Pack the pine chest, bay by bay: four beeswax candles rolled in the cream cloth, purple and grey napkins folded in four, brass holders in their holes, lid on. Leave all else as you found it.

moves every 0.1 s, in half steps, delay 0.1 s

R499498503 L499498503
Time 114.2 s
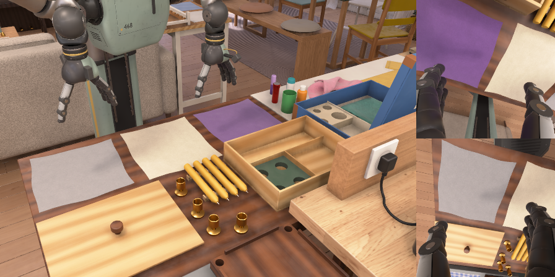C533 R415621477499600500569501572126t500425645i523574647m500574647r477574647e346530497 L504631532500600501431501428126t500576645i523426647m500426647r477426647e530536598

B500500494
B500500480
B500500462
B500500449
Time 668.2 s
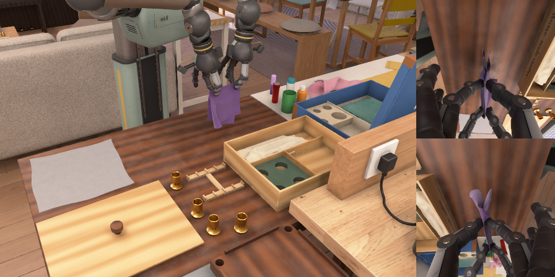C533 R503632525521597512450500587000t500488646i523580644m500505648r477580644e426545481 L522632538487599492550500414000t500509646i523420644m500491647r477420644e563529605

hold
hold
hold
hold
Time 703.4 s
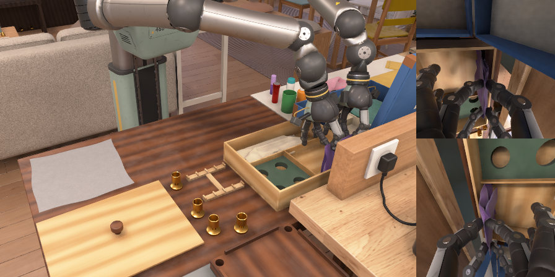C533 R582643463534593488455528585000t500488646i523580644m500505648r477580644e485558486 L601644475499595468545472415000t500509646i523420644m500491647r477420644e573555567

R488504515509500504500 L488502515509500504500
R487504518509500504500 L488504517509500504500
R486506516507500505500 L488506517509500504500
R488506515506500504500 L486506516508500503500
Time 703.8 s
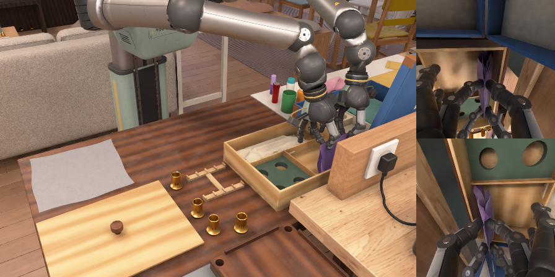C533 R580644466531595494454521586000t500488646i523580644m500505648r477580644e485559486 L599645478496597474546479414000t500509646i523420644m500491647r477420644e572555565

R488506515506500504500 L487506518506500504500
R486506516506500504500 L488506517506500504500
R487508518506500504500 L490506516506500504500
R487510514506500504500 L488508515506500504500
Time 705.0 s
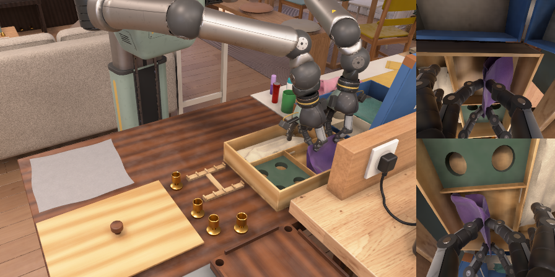C533 R575652475525597505453508588000t500488646i523580644m500505648r477580644e484563485 L594652487490598486547492412000t500509646i523420644m500491647r477420644e572556565

R490514512503500501500 L490514512504500503500
R489514510504500500500 L490512512504500500500
R489514510505500502500 L490512512504500500500
R491514509504500503500 L492514511504500503500
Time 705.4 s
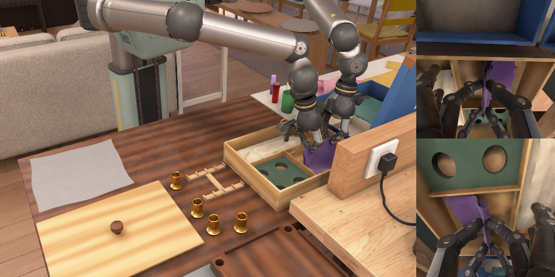C533 R573655478523597508453504588000t500488646i523580644m500505648r477580644e484565484 L592655490488599489547496412000t500509646i523420644m500491647r477420644e572558565

R492514511504500503500 L492514511504500503500
R493512508 L494512510
R492508506503500501500 L492508506503500501500
R493504504 L494504505503500501500
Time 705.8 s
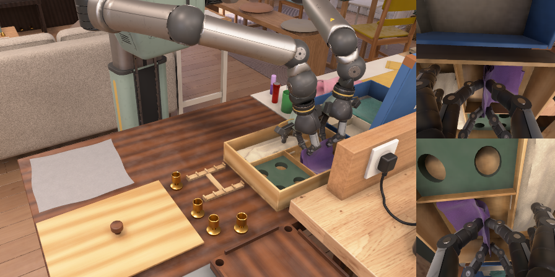C533 R572659480522597510453501588000t500488646i523580644m500505648r477580644e484567485 L591659492487599491547498412000t500509646i523420644m500491647r477420644e572560565

R495502503
hold
hold
hold
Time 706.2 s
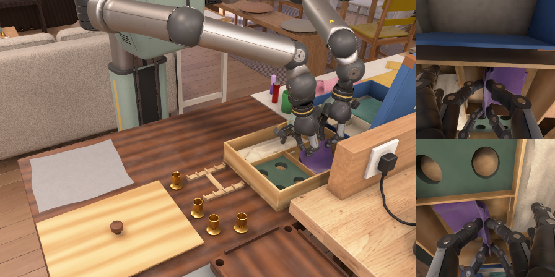C533 R572660480521597511453500588000t500488646i523580644m500505648r477580644e484567484 L591660492486599492547500412000t500509646i523420644m500491647r477420644e572560564

L496498502
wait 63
R495498503
L496498505
R494498505 L495498507
R493498508 L493498508
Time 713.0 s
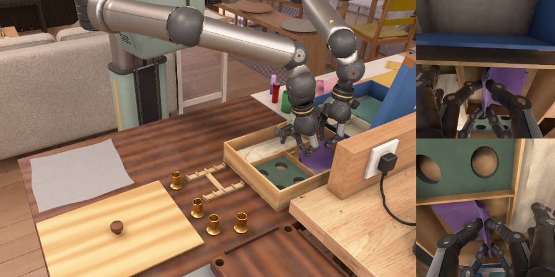C533 R572660480521597511453500588000t500488646i523580644m500505648r477580644e484567484 L591660493486599492547500412000t500508646i523420644m500491648r477420644e572560565

R491498509 L493498508
R489498510 L492498511
R491498509 L492500511
R492498511 L494500510
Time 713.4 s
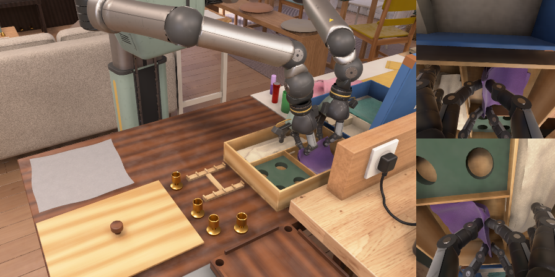C533 R570660482521597511453501588000t500488646i523580644m500505648r477580644e483567483 L590660494486599492547500412000t500508646i523420644m500491648r477420644e574559567

L495500507
R495500503 L496498505t500492497
hold
hold
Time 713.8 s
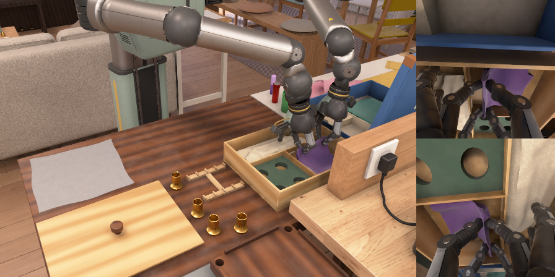C533 R570660483521597511453500588000t500488646i523580644m500505648r477580644e482567482 L589660495486599492547500412000t500508646i523420644m500491648r477420644e574559568

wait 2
L496498502
hold
R496498502t500506497i500503498m500491495r500503499 Lt500495497i500497499m500509496r500497498
Rt500498499i500512493m500502498r500511494 Lt500504499i500488494m500499498r500488493
R495496503t500490499i500516490m500514499r500516490 Lt500513499i500485491m500489499r500483490
Rt500487500i500517489m500517500r500519487 Lt500516500i500483489m500486500r500487491
Rt500488500i500513490m500516500r500513491 Lt500514500i500487490m500487500r500488490
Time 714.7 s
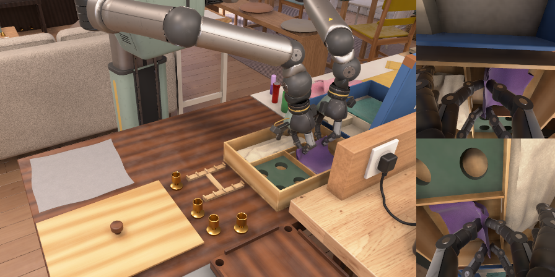C533 R570660484521597511453500588004t500486645i523589639m500508646r477589639e482567482 L589660495486599492547500412004t500511645i523411639m500490646r477410639e575559568

Rt500493500m500509500r500508494 L496498502t500508500i500491493m500493500r500492493
Lr500494496
Ri500502498m500501500 Li500496497r500497498
Li500498498
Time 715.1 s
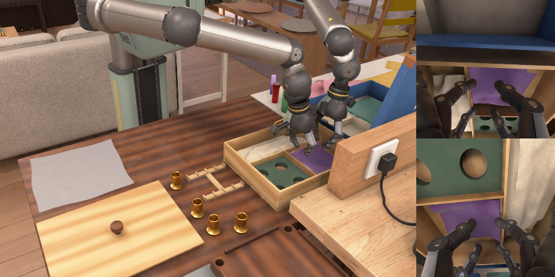C533 R570660483521597511453500588030t500476645i523601630m500523646r477602629e482567482 L589660496486599492547500412029t500524645i523399631m500477646r477398629e575559568

R496498502 L496496505
R496498505 L494496505
R494498505 L494498505
R494498505 L496498505
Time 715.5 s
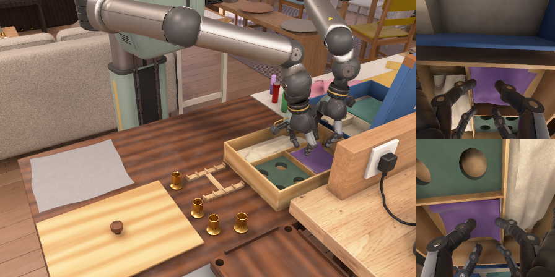C533 R570660484521597511453500588030t500475645i523602629m500523646r477602630e482567482 L588660496486599492547500412030t500525645i523398629m500477646r477398629e575559569

R494498505 L496498505
R494496505 L494496505
R494492505e502494504 L494494505
R496490505e504494507 L496488505
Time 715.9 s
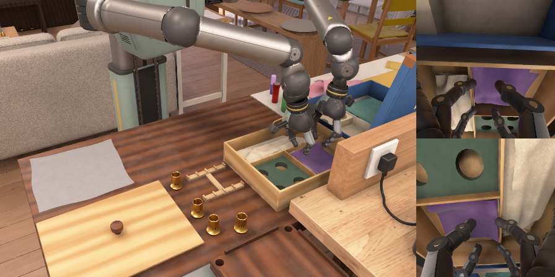C533 R569660485521597511453500588030t500475645i523602629m500523646r477602630e481566481 L588660497486599492547500412030t500525645i523397629m500477646r477398629e576559570

R495486503e502496504 L497484504
R496482502e502490504 L498480501
R497478499e502490504 L497478499e494490492
R497474499 L497474499e491482491
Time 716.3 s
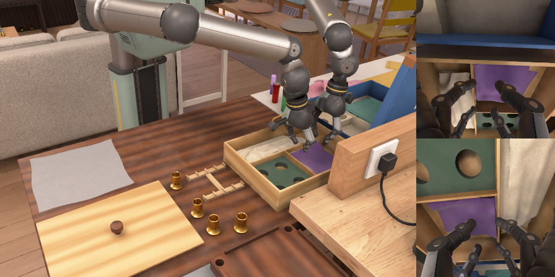C533 R569657485521597511453500588030t500475645i523602629m500523646r477602630e481564481 L588657497486599492547500412030t500525645i523397629m500477646r477398629e576557571

R497474499 L497474499e494484496
R496472497499500498500 L497470499497500499500e497490499
R496466497497500499500 L499466498
R496464497497500499500 L499466498496500497500
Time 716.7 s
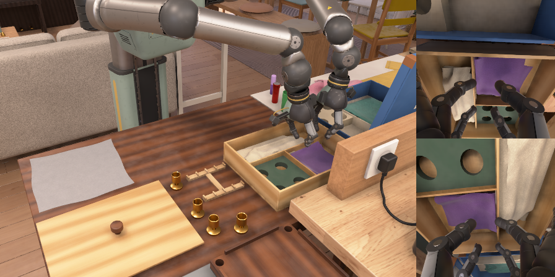C533 R569651485522597511453501588030t500475645i523602629m500523646r477602630e480561480 L588651497486599491547499412030t500525645i523397629m500477646r477398629e575553572

R499464498496500497500 L496466497496500497500
R498466496496502497500 L497466499496500497500
R496474497497500499500 L499470498
R498478496497500499500 L499478498
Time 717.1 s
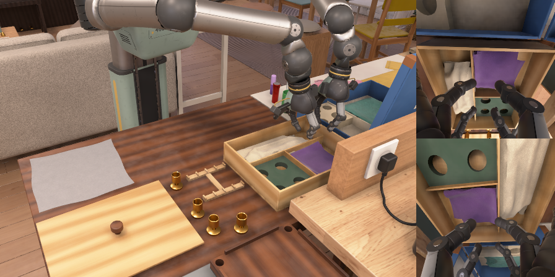C533 R569645484523597508453504588030t500475645i523602629m500523646r477602630e479556480 L588645496488599489547496412030t500525645i523397629m500477646r477398629e576549574

R499486498 L497486499
R498492501 L497492499499500498500
hold
hold
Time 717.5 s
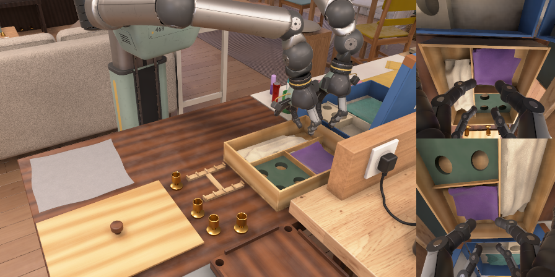C533 R569641483523597507453505588030t500475645i523602629m500523646r477602630e479554480 L588641496488599489547495412030t500525645i523397629m500477647r477398629e575547574

hold
B500499497
B500499489
B499498478
L496498500500500500500 B498496467
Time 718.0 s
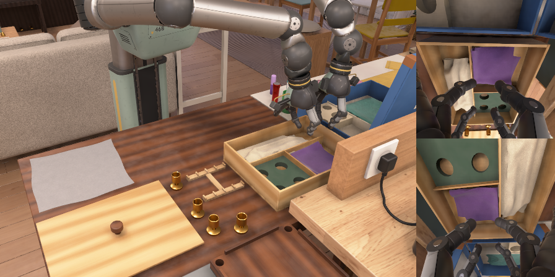C533 R568641482523597507454505589030t500475645i523602629m500523646r477602630e477554480 L587641494489599488546495411030t500525645i523397629m500477647r477398629e575547573

B498495457
B497494448
B497493441
B497493433
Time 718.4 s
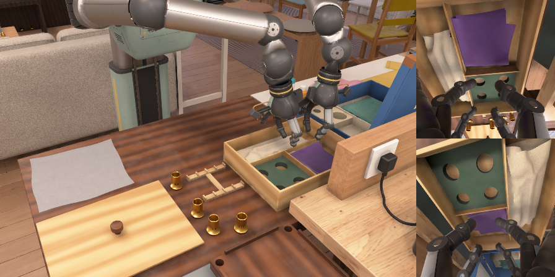C533 R551641467524597504466505594030t500475645i523602629m500523646r477602630e461554476 L572641476487599490534495406030t500525645i523397629m500477646r477398629e570547556

B496493429
B496492425
B496491423
B496491421
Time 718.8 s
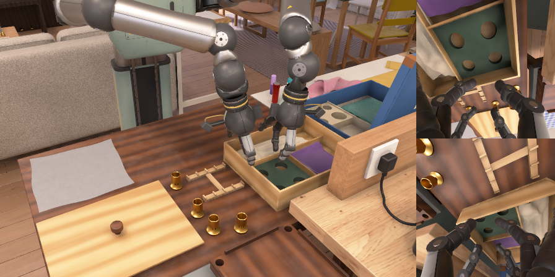C533 R519641446524597499487505599030t500475645i523602629m500523646r477602630e433554475 L542641451485599493513495401030t500525645i523397629m500477646r477398629e557547530

B496491423
B496492426
B496492431
B496493435
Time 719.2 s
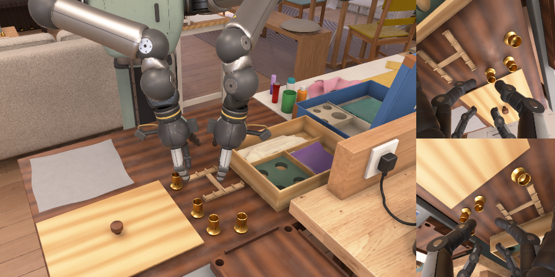C533 R479641432524597493510505599030t500475645i523602629m500523646r477602630e403554480 L502641432484599497490495401030t500525645i523397629m500477646r477398629e536547505

B497494441
B498495451
B498495459
B498496469
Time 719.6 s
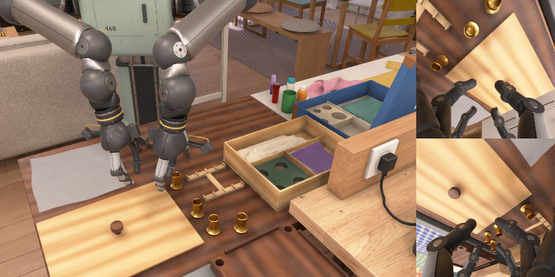C533 R448641428522597489528505596030t500475645i523602629m500523646r477602630e381554489 L470641424484599499472495404030t500525645i523397629m500477646r477398629e516547489

B499498480
B500499491
hold
L501498502
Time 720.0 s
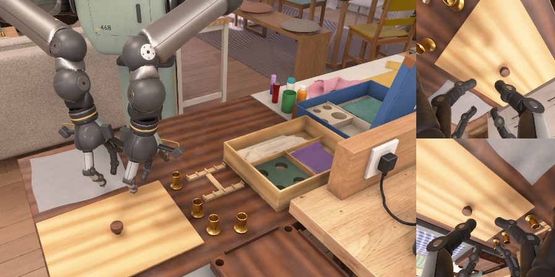C533 R436641428521597487534505594030t500475645i523602629m500523646r477602630e373554493 L458641422484599500466495406030t500525645i523397629m500477647r477398629e508547485

hold
hold
R496498505
R495498507500502500500 L497498504
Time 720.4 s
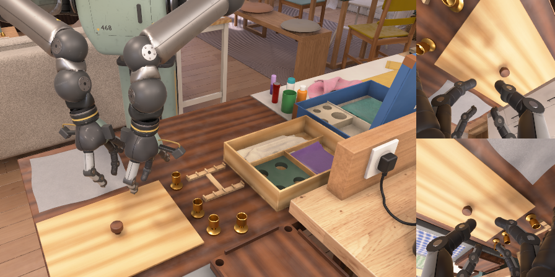C533 R436641428521597487534505594030t500475645i523602629m500523646r477602630e373554493 L458641422484599501466495406030t500525645i523397629m500477647r477398629e508547485

R491500513500504500500 L494500505500502500500
R487502522501506502500 L489502510499504498500
R480504531503508501500 L484502513499506498500
R474506538503510501500 L479502515499510498500
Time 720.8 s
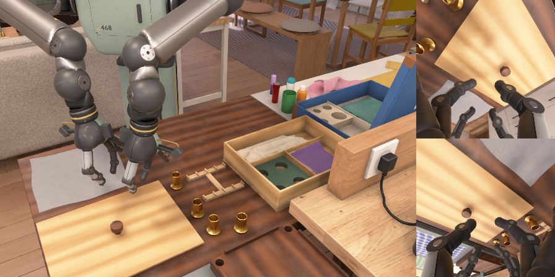C533 R435642431520597487537505593030t500475645i523602629m500523646r477602630e370554493 L457642423484599501464495407030t500525645i523397629m500477647r477398629e508547484

R469508545504514503500 L473506518499512498500
R466508549504514503500 L468508521498514496500
R467508550505514502500 L467508523498514496500
R467508550505514502500 L467508523498514496500
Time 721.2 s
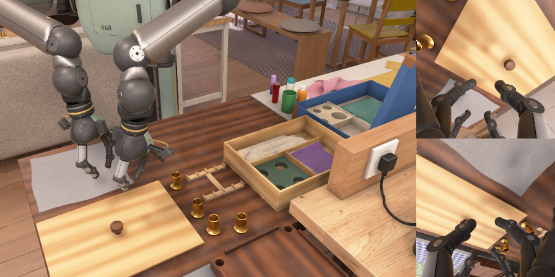C533 R429643439517598487545504589030t500475645i523602629m500523646r477602630e361554494 L452643426486599501456495410030t500525645i523397629m500477646r477398629e505547484

R468508548505514504500 L467510523498516496500
R468510548505514504500 L467508523498516496500
R469508549505516502500 L465508524498516496500
R468508548505516502500 L465508524499516498500
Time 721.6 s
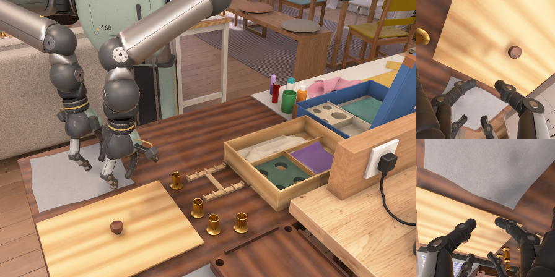C533 R422646450514598489555502584030t500475645i523602629m500523646r477602630e352555495 L445645431489599502446495416030t500525645i523397629m500477646r477398629e500547483

R466508549504514503500 L465510524499516498500
R468508548504514503500 L467510523498514496500
R469508549505514504500e473500509 L467510523498516496500
R469510549505514504500e478498509 L465510524498516496500
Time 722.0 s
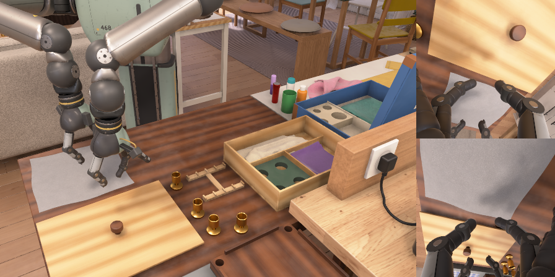C533 R415648458511599490563501578030t500475645i523602629m500523646r477602630e344556498 L438648435490600502438496422030t500525645i523397629m500477646r477398629e495547483

R470510547505514502500 L467508523498516496500
R468508548505514502500e477494512 L467508523498516496500
R468508548505514504500e481480512 L467510523499514498500
R469508549505514504500e483486511 L467510523499514498500
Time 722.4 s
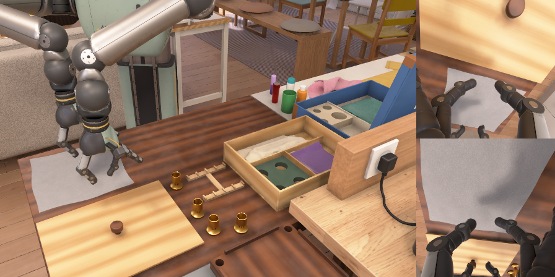C533 R407650470508599493572500570030t500475645i523602629m500523646r477602630e338555500 L430650440494600502427497431030t500525645i523397629m500477646r477398629e488547482

R471508548505514502500 L467508523498516496500
R470508547504514503500 L467508523498516496500
R468508548504514503500 L467510523499516498500
R468508548505516504500 L467510523497516499500
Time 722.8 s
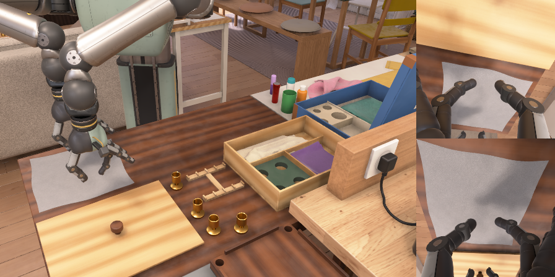C533 R401652480505600495579500561030t500475645i523602629m500523646r477602630e332554503 L422653445497600501420498440030t500525645i523397629m500477646r477398629e481548483

R471508548506516504500 L471508522496514497500
R473510548504514503500 L472508521498514496500
R473508543504512503500e482492514 L476506519499512498500
R473508540504512503500e490478512 L480506517499510498500
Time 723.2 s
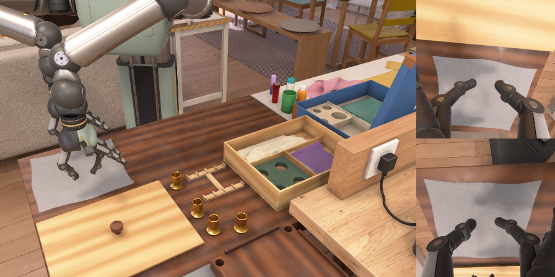C533 R394655490502600497586500552030t500475645i523602629m500523646r477602630e326556506 L415655449499600500413499450030t500525645i523397629m500477647r477398629e475549483

R482504531504510503500e493484508 L486502512499506498500
R488502524504506503500 L493502508500504500500
R494502514503504501500
R497500508 L499500503500502500500
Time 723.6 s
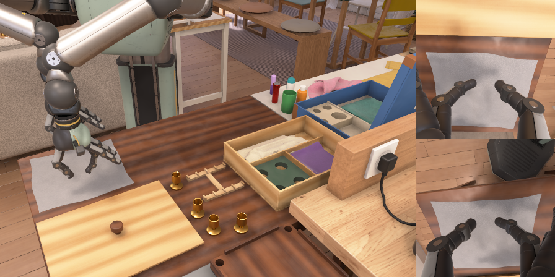C533 R389656497500600499589500545030t500475645i523602629m500523646r477602630e324553508 L411656451500600500411500455030t500525645i523397629m500477646r477398629e471549484

L501498502
hold
hold
hold
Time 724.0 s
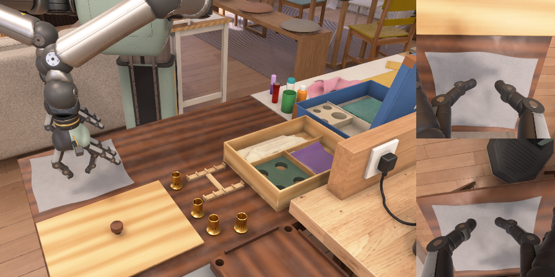C533 R388656498500600500589500545030t500475645i523602629m500523646r477602630e323553509 L411656451500600500410500456030t500525645i523397629m500477646r477398629e470549484

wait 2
R504500500 L505498502
R507500501
R505498502
hold
R501498502
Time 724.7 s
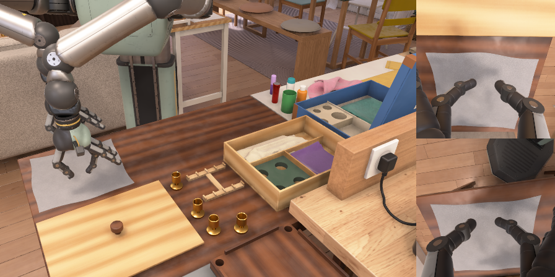C533 R389656498500600500589500545030t500475645i523602629m500523646r477602630e324553508 L412656451500600500410500456030t500525645i523397629m500477647r477398629e471549484

hold
R503500501 L503500501
R503504501 L504504500
R503512501 L507512496
R504520498 L510520493500498500500
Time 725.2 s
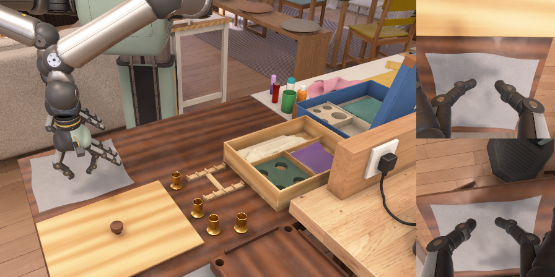C533 R389657498500600500589500545030t500475645i523602629m500523646r477602630e324554508 L412657451500600500410500456030t500525645i523397629m500477647r477398629e471550484

R504528495498498501500 L513528491
R504534495 L515534490
R504532498500498500500 L513532491498498501500
R503526501 L509526495
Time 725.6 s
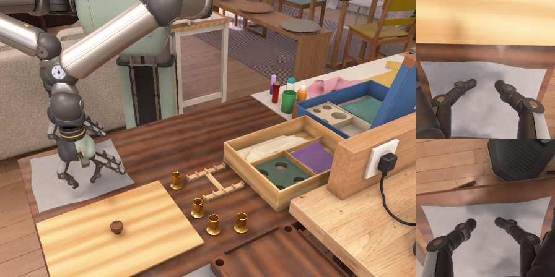C533 R389664496500600500589500546030t500475645i523602629m500523646r477602630e326558506 L414664449500600500411500455030t500525645i523397629m500477646r477398629e471554483

R503520501 L505518497
R501514502 L504514500
R501510502 L503512501
R503508501 L501510502
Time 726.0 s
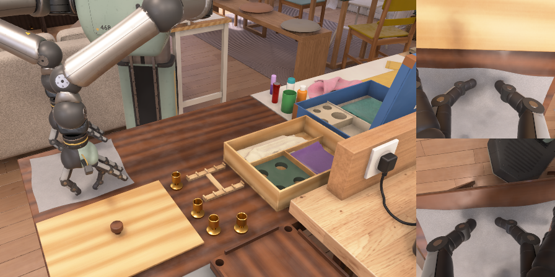C533 R389668496500600500589500546030t500475645i523602629m500523646r477602630e326561505 L415668448500600500411500454030t500525645i523397629m500477646r477398629e471557482

R503508501 L501508502
R501506502 L501504502
L501502502
hold
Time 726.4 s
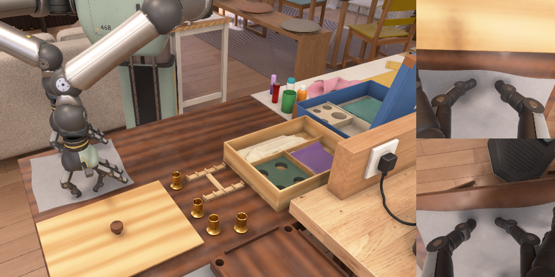C533 R389670496500600500589500546030t500475645i523602629m500523646r477602630e326563505 L415670448500600500411500454030t500525645i523397629m500477646r477398629e471558482

R501502502 L504500503
hold
hold
L501502502
Rm500500501 L500504500
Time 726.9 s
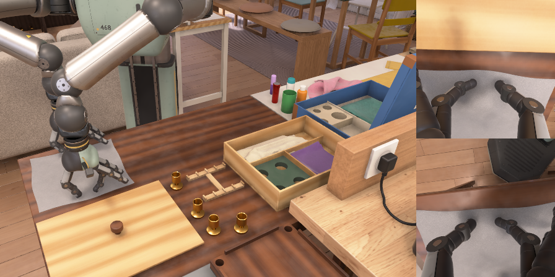C533 R389670496500600500589500546030t500475645i523602629m500523646r477602630e326563505 L415670448500600500411500454029t500525645i523397629m500478646r477398629e471559482

Lm500499501
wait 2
Rt500503500m500497500 Lt500497500m500502501
Rt500505500m500495500 Lt500495500m500504501
hold
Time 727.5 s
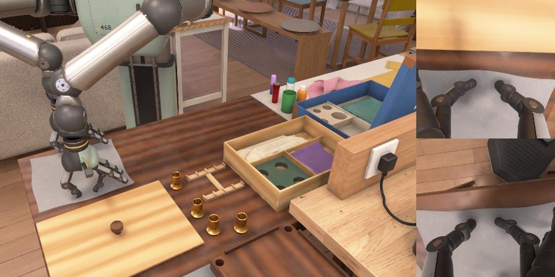C533 R389670496500600500589500546030t500475645i523602629m500522646r477602630e326563505 L415670448500600500411500454029t500524645i523397629m500477646r477398629e470559482

Rt500505500m500496500 Lt500495500m500504500
Rt500505500m500496500 Lt500495500m500504500
R502502504t500505500m500496500 Lt500495500m500504500
Rt500505500m500496500 Lt500495500m500504501
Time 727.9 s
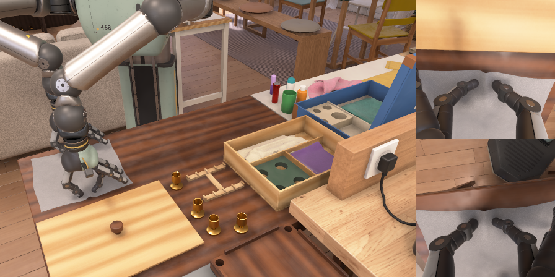C533 R389670496500600500589500546021t500479645i523602629m500517646r477602630e326563505 L415670448500600500411500454020t500519645i523397629m500481646r477398629e470559482

Rt500505500m500496500 Lt500495500m500504501
Rt500505500m500496500 Lt500495500m500504501
Rt500505500m500496500 Lt500495500m500504500
Rt500506500m500496500 Lt500495500m500505500
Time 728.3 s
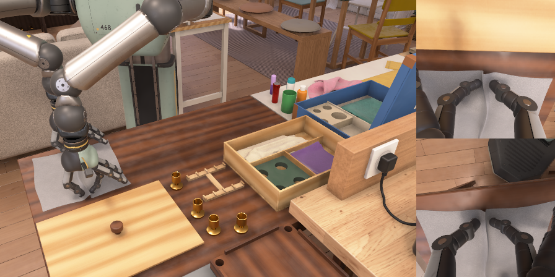C533 R389670496500600499589501546013t500482645i523602629m500513646r477602630e327563505 L415670448500600500411500454011t500515645i523397629m500486646r477398629e471559482

Rm500496500 Lt500495500m500505500
Rt500506499m500496500 Lt500495500
Rt500506499m500495500 Lt500494500m500504500
Rt500506499m500495500 Lm500505500
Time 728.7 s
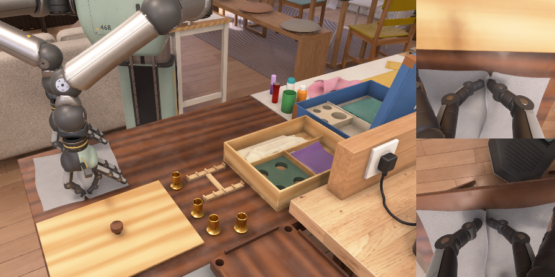C533 R389670496500600499589501546005t500486645i523602629m500509646r477602630e327563505 L415670447499600499411499454002t500511645i523397629m500491646r477398629e471559482

Rt500505500m500495500 Lt500494499
Rt500505500m500495500 Lt500493499m500506500
Rt500506500m500497500 Lt500495498m500505498
Rt500505498m500495498 Lt500490495i500503503m500512494r500503503
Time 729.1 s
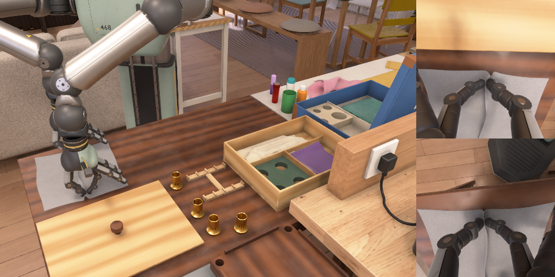C533 R389670496500600500589500546000t500489646i523602629m500506647r477602630e326563505 L415670447499600499411499454000t500510646i523397629m500492648r477398629e471559482

Rt500510496i500498502m500486494r500499501 Lt500484493i500506505m500520490r500506505
Rt500515493i500495504m500479489r500495504 Lt500483492m500522489
Rt500516492i500494505m500478488r500492506 Li500506505m500522489r500506505
Ri500494505r500493506 Li500506505r500506505
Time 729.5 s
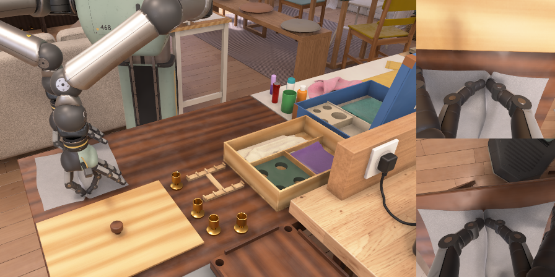C533 R389670496500600500589500546000t500489646i523601630m500505647r477600631e326562505 L415670447499600499411499454000t500509646i523402633m500493647r477402633e471559482

Ri500494505r500494505 Li500506505r500507505
Rt500515493i500493505r500493504 Li500507505r500507505
Ri500493504 Lr500504503
Ri500493504r500497502 Lr500505503
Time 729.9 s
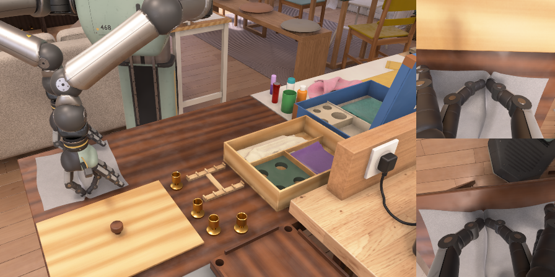C533 R389670496500600500589500546000t500490645i523594636m500505647r477592638e327563505 L415670447499600499411499454000t500509646i523408638m500493647r477409639e471559482

Ri500493504 Li500502501r500503502
Ri500494504 Li500502501r500501500
Ri500494503r500503498 Li500502501r500501501
Ri500494503 Li500503502
